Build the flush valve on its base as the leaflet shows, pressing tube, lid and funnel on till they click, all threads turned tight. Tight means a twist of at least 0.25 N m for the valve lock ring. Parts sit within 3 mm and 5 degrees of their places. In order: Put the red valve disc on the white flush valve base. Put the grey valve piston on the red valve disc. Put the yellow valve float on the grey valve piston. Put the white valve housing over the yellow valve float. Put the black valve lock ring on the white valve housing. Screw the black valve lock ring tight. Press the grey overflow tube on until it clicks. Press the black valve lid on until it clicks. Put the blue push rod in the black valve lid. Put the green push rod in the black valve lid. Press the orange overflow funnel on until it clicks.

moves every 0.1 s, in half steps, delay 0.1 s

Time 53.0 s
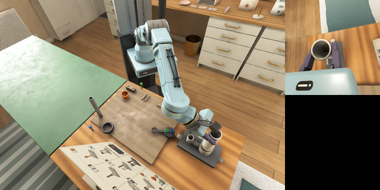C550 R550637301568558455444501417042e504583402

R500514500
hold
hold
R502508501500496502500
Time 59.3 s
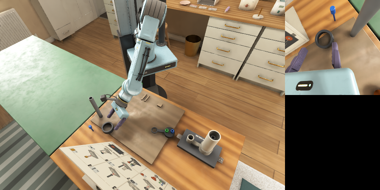C550 R439663347434562458446500584072e502567412

R509498502498532507500
R513498501500532502500
R513500501503526495500
R511502501504516491500
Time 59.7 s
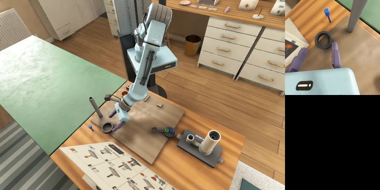C550 R441662347424558471464500593072e506571410

R504502501502508491500
R500504500500504494500
R500502498
hold
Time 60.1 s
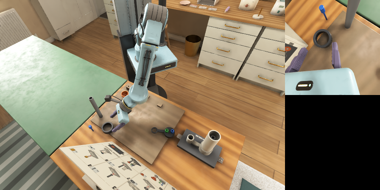C550 R442663348425563480475500597072e502571410

hold
R500500500
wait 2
R491506498
R483516496
R471526493
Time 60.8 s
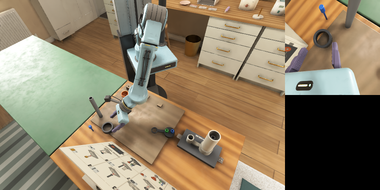C550 R442663347425564481475500597072e502571409

R467530490
R470524489
R481516490
hold
